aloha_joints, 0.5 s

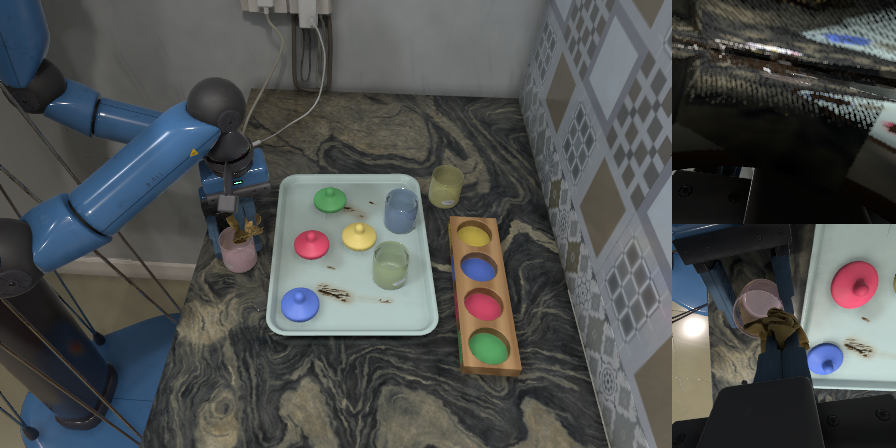R joints -38 8 106 0 -112 -72, 395 35 123, 3 3 -100, 94 34 4, 5. L joints 8 -17 86 81 -74 72, 367 41 42, 33 -91 -24, 94 34 0, 58. Torso joints 799. Base. Camera 588 -517 752, -6 66 -75, 100 8 -1
[0.133, -0.289, 1.492, 1.412, -1.284, 1.255, 0.61, -0.669, 0.147, 1.845, 0.005, -1.952, -1.251, 0.06, 0.799, 0.000, 0.000, 0.000]

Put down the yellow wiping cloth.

[0.133, -0.290, 1.494, 1.412, -1.284, 1.254, 0.51, -0.557, 0.285, 1.672, -0.002, -1.925, -1.364, 0.02, 0.799, 0.000, 0.000, 0.000]
